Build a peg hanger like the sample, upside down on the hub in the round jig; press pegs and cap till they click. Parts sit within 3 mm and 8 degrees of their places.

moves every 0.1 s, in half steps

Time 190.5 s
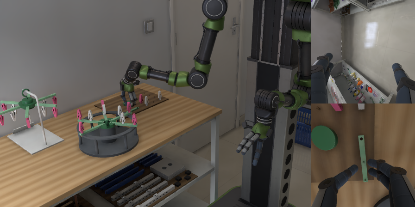C524 R448726751501600501572500430021t500480646i512518646m488518646e544676720 L578708575450571450551571549126t500575645i512426647m488426647e658676652

R502552500
R502530500
hold
R502504500
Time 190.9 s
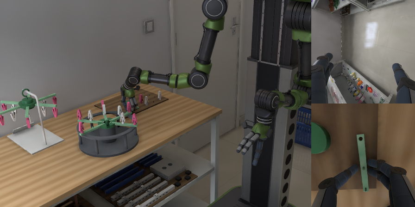C524 R448732751500600500572500430020t500481646i512518646m488518646e545676720 L578708575450571450551571549126t500575645i512426647m488426647e658676652

hold
hold
Rt500504500i500497501m500496500
Rt500505500i500496500m500495500
Rt500505500i500496500
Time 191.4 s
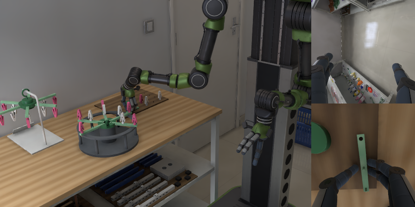C524 R448732751499600501572501430017t500482646i512516647m488516647e545676720 L578708575450571450551571549126t500575645i512426647m488426647e658676652

Rt500506500i500495500m500495500
Rt500507499i500495500m500495500
Rt500507499i500495500m500495500
Rt500504498i500499499m500499499
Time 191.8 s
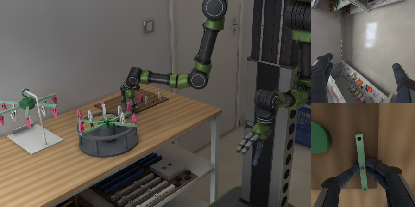C524 R448732751499600501572501430011t500484647i512512647m488512647e545676720 L578708575450571450551571549126t500575645i512426647m488426647e658676652

Rt500507497i500497498m500497498
R504498498t500509497i500496498m500495498
R504478498t500508497m500495498
R503452494
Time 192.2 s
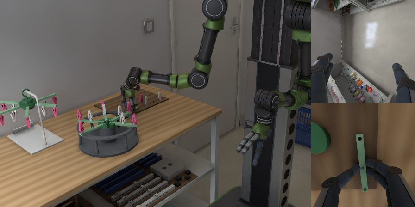C524 R448732751500600501572501430010t500486646i512513647m488513647e545676720 L578708575450571450551571549126t500575645i512426647m488426647e658676652

R497420474500492502500i500495498
R493398447500484504500t500506498m500494498
R490384419500476504500
R488378400497470506500
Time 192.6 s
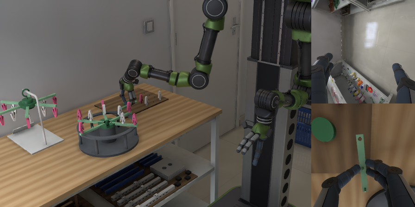C524 R447718744498600501576502435010t500486646i512513647m488513647e545677718 L578707575450571450551571549126t500575645i512426647m488426647e658676652

R485376388497466506500
R483376382497464506500
R484378378499464506500
R484384374499464506500
